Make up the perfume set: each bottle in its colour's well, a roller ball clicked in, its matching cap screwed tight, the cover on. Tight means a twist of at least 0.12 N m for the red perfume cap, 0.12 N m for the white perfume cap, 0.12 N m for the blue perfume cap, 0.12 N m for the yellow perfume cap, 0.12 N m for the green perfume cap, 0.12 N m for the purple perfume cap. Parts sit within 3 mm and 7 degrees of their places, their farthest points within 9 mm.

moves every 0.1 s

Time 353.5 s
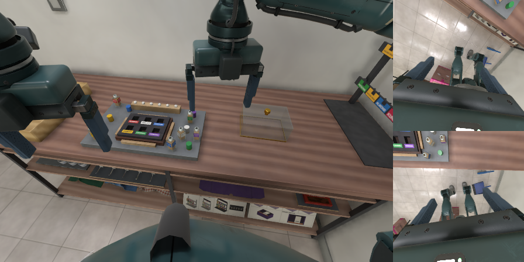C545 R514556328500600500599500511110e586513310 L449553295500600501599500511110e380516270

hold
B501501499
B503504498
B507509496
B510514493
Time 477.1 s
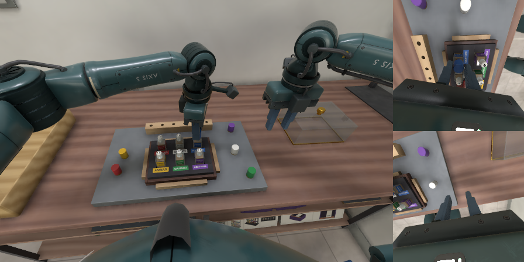C545 R558585339500600500599500512034e619536296 L502595342499600501496501400029e436542308

L500500500500476500500
hold
hold
hold
L500500500500500500471
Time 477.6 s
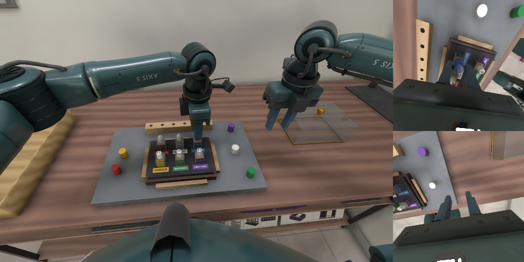C545 R558585339500600500599500512034e619536296 L502595342499600501517501401029e436542308

hold
hold
hold
L500501500500513500500
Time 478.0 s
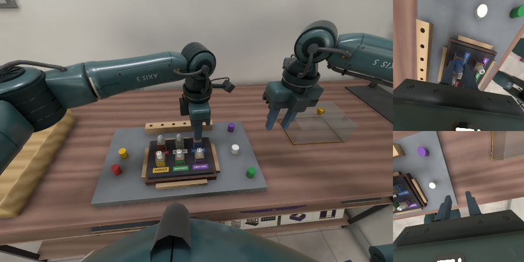C545 R558585339500600500599500512034e619536296 L502595342499600501517501401022e436542308

L500502500500535500500
L500502500500552500500
L500502500500558500500
L500502500500559500500
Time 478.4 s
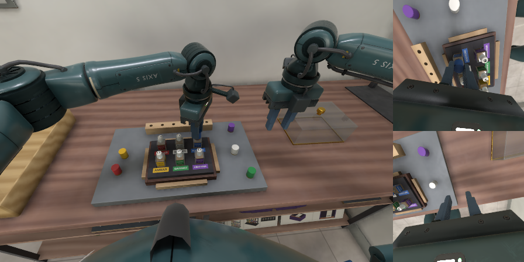C545 R558585339500600500599500512034e619536296 L502596343499600501456501410022e436542308

L500502500500559500500
L500502500500559500500
L500502499500559500500
L499502499500559500500
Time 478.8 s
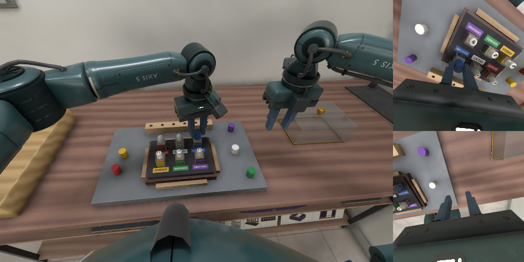C545 R558585339500600500599500512034e619536296 L502596343500600501404500472022e436542308

L499502499500559501500
L499502500500559501500
L499502500500559501500
L499502500500559501500
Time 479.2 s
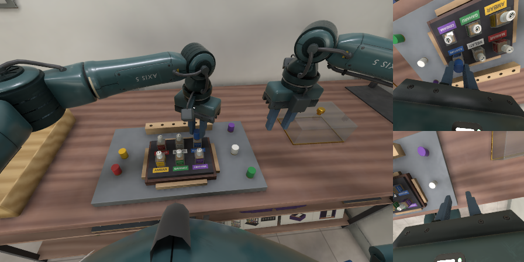C545 R558585339500600500599500512034e619536296 L502596343500600501415499553022e436542308

L499502500500559501500
L499502500500559501500
L499502500500559501500
L499502500500559501500
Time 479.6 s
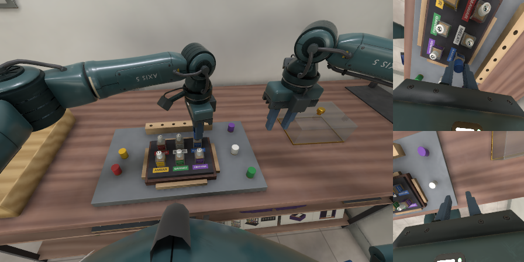C545 R558585339500600500599500512034e619536296 L503596343500600501482499598022e436542308

L499502500500559501500
L498502500500559501500
L498502500500559500500
L499502501500559500500
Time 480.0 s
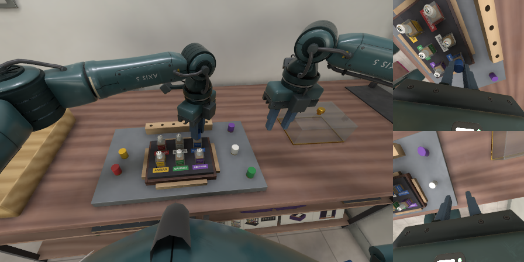C545 R558585339500600500599500512034e619536296 L502596342500600501561500579022e436542308

L499502501501559501500
L499502500501559501500
L499502500501559500500
L499502501500559500500
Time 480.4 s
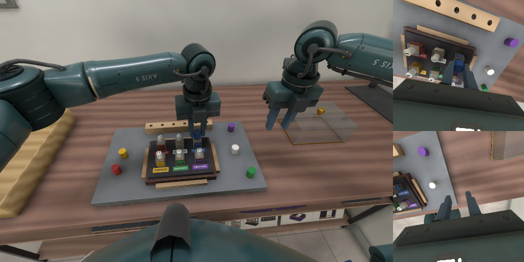C545 R558585339500600500599500512034e619536296 L502596342500600501600500507022e436541308

L500502501500559501500
L500502500501559501500
L500502500501559500500
L500502501500546500500
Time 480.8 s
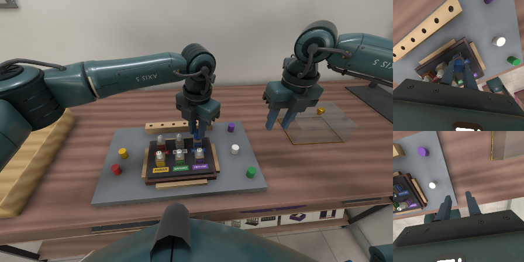C545 R558585339500600500599500512034e619536296 L502596342500600501573501431022e436541308

L500502501500524500500
L500502500
L500502500500501500500
hold
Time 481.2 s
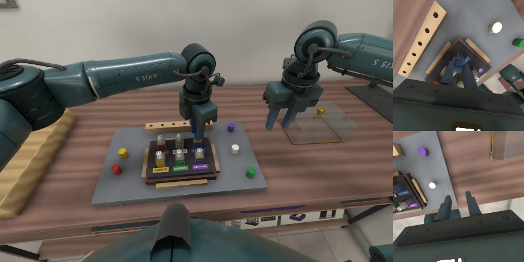C545 R558585339500600500599500512034e619536296 L502596343499600501556501417022e436541308

hold
L500502500500500500510
L500502500500500500507
hold
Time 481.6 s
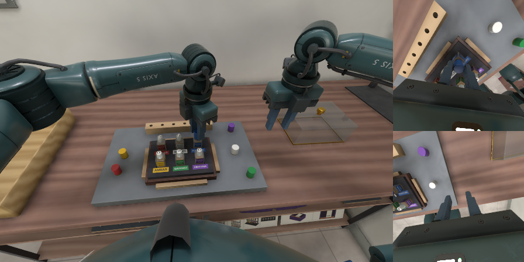C545 R558585339500600500599500512034e619536296 L502596343499600501556501417029e436541308

hold
L500499500500487500500
L499499500500465500500
L500499500500449500500
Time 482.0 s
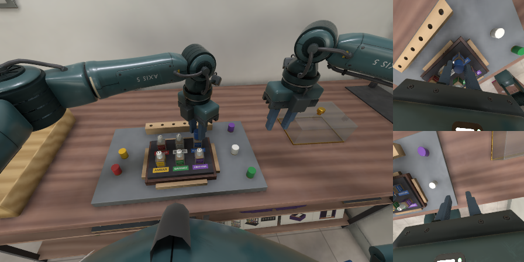C545 R558585339500600500599500512034e619536296 L502596343499600501573501431029e436541308

L500499500500443499500
L500499500500441499500
L500500500500441500500
L500500500500441500500
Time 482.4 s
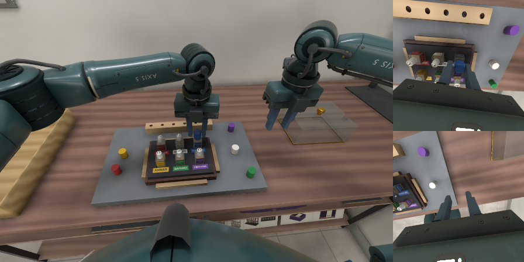C545 R558585339500600500599500512034e619536296 L502596343500600501600500507029e436541307

L500500500500441500500
L500500500500441500500
L500500500500442500500
L500500500500442500500
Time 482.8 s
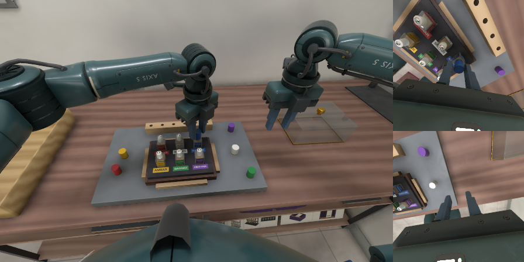C545 R558585339500600500599500512034e619536296 L502596342499600501562500579029e436541308

L500500500500441499500
L500500500500441499500
L500500500500441500500
L500500500500442500500
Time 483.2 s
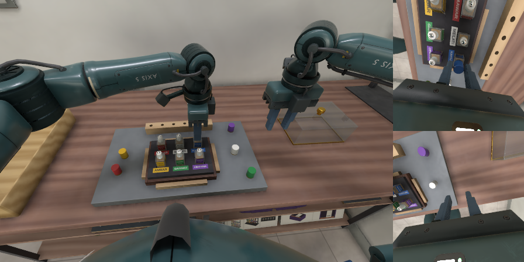C545 R558585339500600500599500512034e619536296 L502596342500600501483499599029e436542307

L500500500500442500500
L500500500500441500500
L500500500500441500500
L500500500500442500500
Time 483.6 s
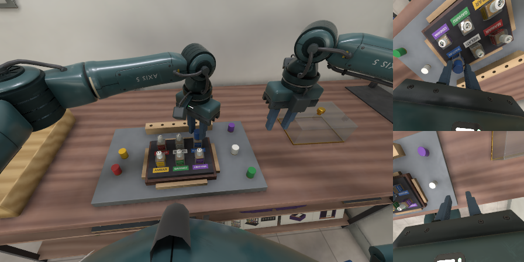C545 R558585339500600500599500512034e619536296 L502596342499600501415499553029e436542307

L500500500500442500500
L500500500500441499500
L500500500500441499500
L500500500500441500500
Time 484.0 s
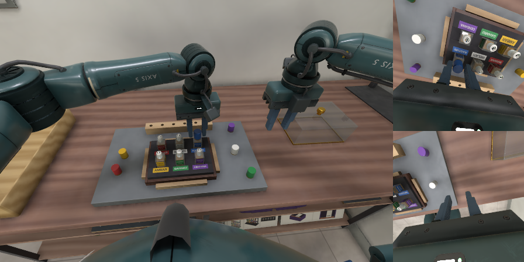C545 R558585339500600500599500512034e619536296 L502596343500600501404500473029e436542307

L500500500500442500500
L500500500500441500500
L500500500500441500500
L500500500500441500500
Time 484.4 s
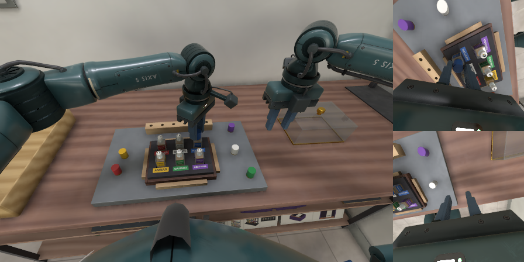C545 R558585339500600500599500512034e619536296 L502596343499600501456501410029e436542307

L501500500500442500500
L500500500500454499500
L500500500500476499500
hold
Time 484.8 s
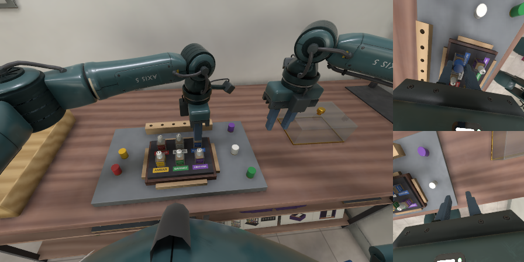C545 R558585339500600500599500512034e619536296 L502596343500600501516502401029e436542307

hold
L500501500500500500471
hold
L500500500
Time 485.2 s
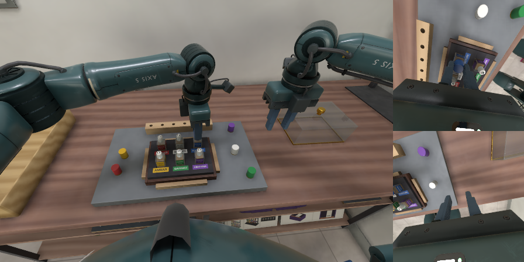C545 R558585339500600500599500512034e619536296 L502596343500600502517502401022e436542307

hold
L500500500499504501500
L500501500499524501500
L500502500500545500500
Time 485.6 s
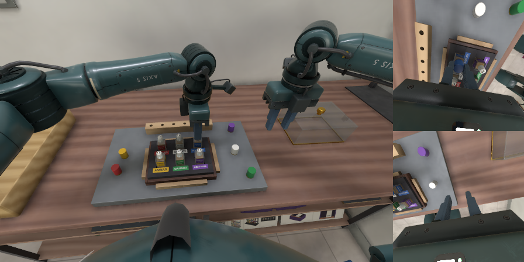C545 R558585339500600500599500512034e619536296 L502596343499600501504501400022e436542308

L500502500500556500500
L500502500500558500500
L500502500500559501500
L499502499500559501500
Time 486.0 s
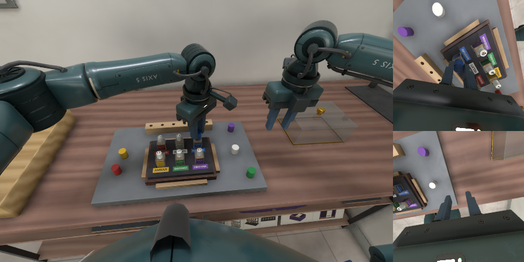C545 R558585339500600500599500512034e619536296 L502596343500600501430501428022e436542308

L499502499500559501500
L499502500500559501500
L499502500500558501500
L499502500500559501500
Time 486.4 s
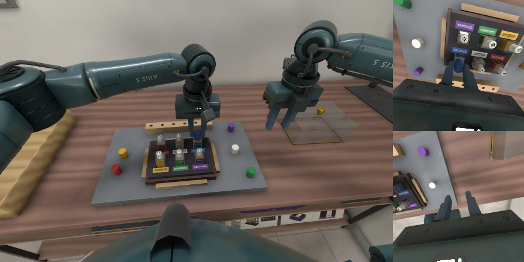C545 R558585339500600500599500512034e619536296 L502596343500600501400500503022e436542308

L499502500500559501500
L499502500500559501500
L499502500500558501500
L499502500500556501500
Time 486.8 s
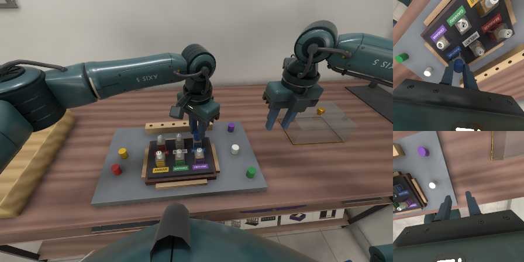C545 R558585339500600500599500512034e619536296 L503596342500600501435499576022e436542308

L499502500500544501500
L498502501500530500500
L498502501500521500500
L499502501500519500500
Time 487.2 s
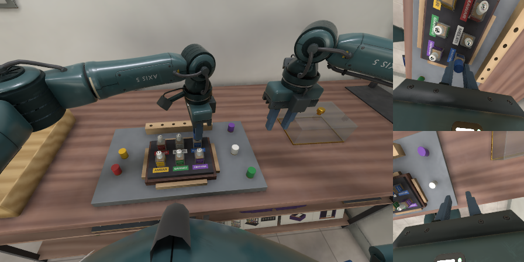C545 R558585339500600500599500512034e619536296 L502596343500600501480499598022e436542308

L499502500500519501500
L499502500500522501500
L499502500500535500500
L499502501500549500500
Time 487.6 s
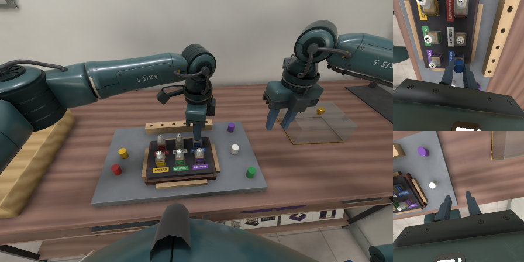C545 R558585339500600500599500512034e619536296 L502596342499600501516500599022e436542308

L499502501500556500500
L499502500501558500500
L499502500501559500500
L499502501500559500500
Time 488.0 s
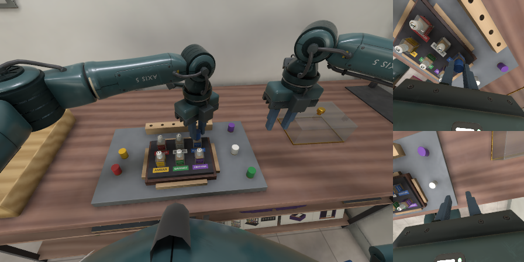C545 R558585339500600500599500512034e619536296 L502596342500600501583500556022e436542308

L500502501500559501500
L500502500500559501500
L500502500500559500500
L500502500500559500500
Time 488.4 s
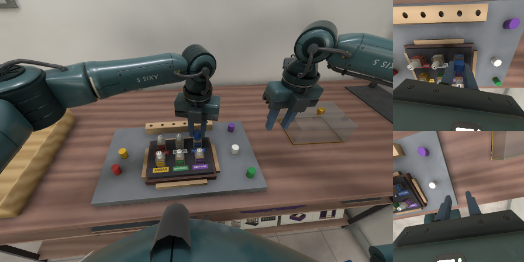C545 R558585339500600500599500512034e619536296 L502596342499600501597501476022e436541308

L500502500500559500500
L500502500500555500500
L500502500499535500500
L500502500499514500500
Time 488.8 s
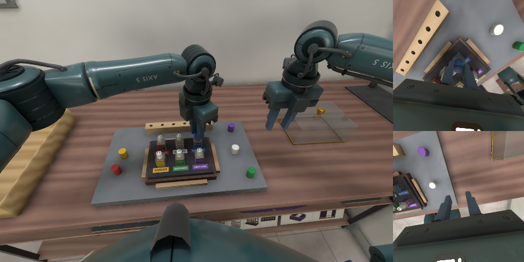C545 R558585339500600500599500512034e619536296 L502596343499600501558501419022e436541308

hold
hold
L500502500500500500510
L500502500500500500507
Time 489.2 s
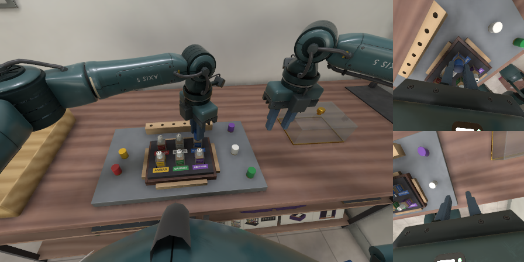C545 R558585339500600500599500512034e619536296 L502596343499600501556501417023e436541308

hold
hold
L499499500500496500500
L500499500500476500500
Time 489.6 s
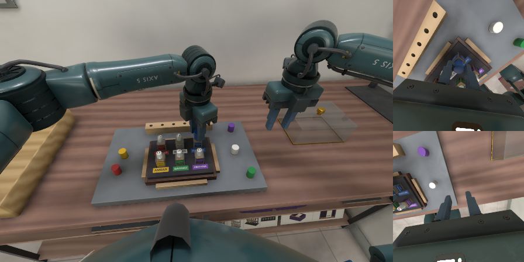C545 R558585339500600500599500512034e619536296 L502597343499600501557501418029e436542308

L500498500500455500500
L500499500500444500500
L500500500500442500500
L500500500500442499500
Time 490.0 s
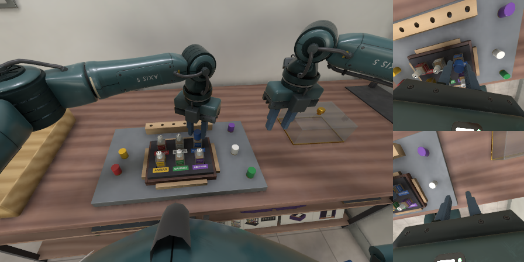C545 R558585339500600500599500512034e619536296 L502596343499600501597501476029e436541308

L500500500500442499500
L500500500500442500500
L500500500500441500500
L500500500500441500500
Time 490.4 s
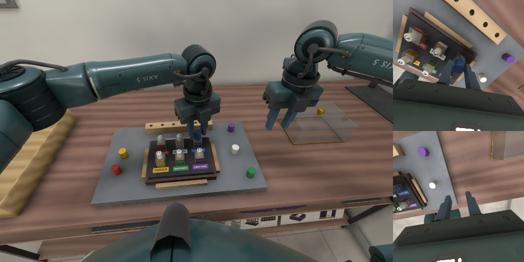C545 R558585339500600500599500512034e619536296 L502596342499600501583500555029e436542308

L500500500500441500500
L500500500500442500500
L500500500500446500500
L500500500500465500500
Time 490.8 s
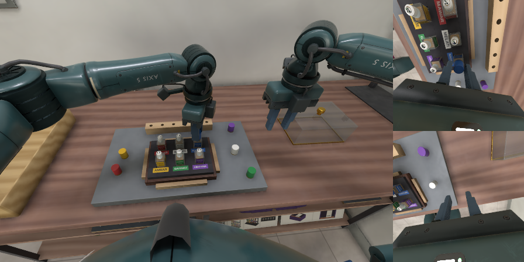C545 R558585339500600500599500512034e619536296 L502596342499600501517500599029e436542308

L500500500500485500500
hold
hold
L500500500500501500489
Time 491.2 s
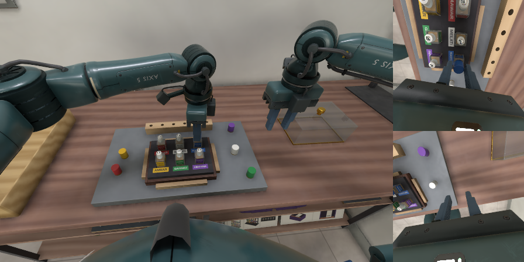C545 R558585339500600500599500512034e619536296 L502596342499600501504499600029e436542308

hold
hold
hold
L500500500500504500500
